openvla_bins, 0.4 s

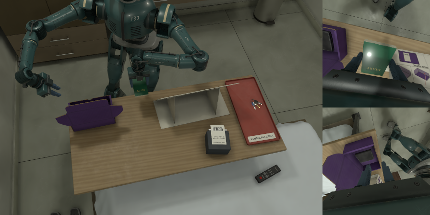R -537 -83 1499, 43 30 85, -22 -88 42, 30. L -119 -129 1577, -2 57 82, 98 -16 14, 74. Base. Camera 2283, 4 -50 -86

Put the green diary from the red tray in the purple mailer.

128 128 128 128 128 128 70 46 150 126 119 128 124 149 128 128 128
